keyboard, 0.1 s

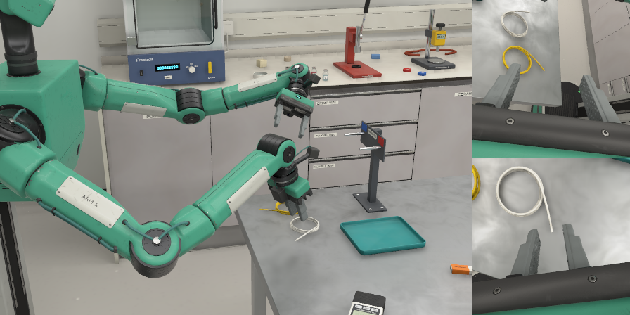R 148 686 1290, 29 93 24, 62 1 -79, 28. L 149 565 1604, -23 53 -82, -90 -44 -3, 72. Camera 1651, -1 38 93, 100 2 0

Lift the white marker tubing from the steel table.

R> f1 L> r1 s1
